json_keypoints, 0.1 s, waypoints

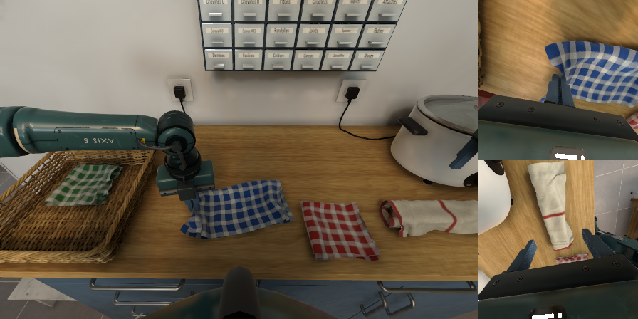R 387 -478 1055, 0 0 -100, -100 0 0, 90. L 402 111 950, -1 1 -100, 17 -98 -1, 3. Base. Head 0 42. Camera 113 0 1359, 74 0 -67, 0 -100 0
{"right": {"points": [386.3, -478.7, 1175.2, 441.8, -478.6, 1055.4, 331.6, -478.2, 1055.0]}, "left": {"points": [403.0, 109.9, 1070.1, 404.1, 99.4, 950.0, 400.1, 122.0, 950.2]}, "base": [0.0, 0.0, 0.000], "head": [0.001, 0.733]}

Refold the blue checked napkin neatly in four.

{"right": {"points": [386.3, -478.9, 1175.0, 441.8, -478.0, 1055.2, 331.6, -479.2, 1054.8]}, "left": {"points": [407.4, 90.5, 1096.4, 408.4, 81.3, 976.4, 404.9, 101.0, 976.5]}, "base": [0.1, -0.5, 0.000], "head": [0.001, 0.736]}
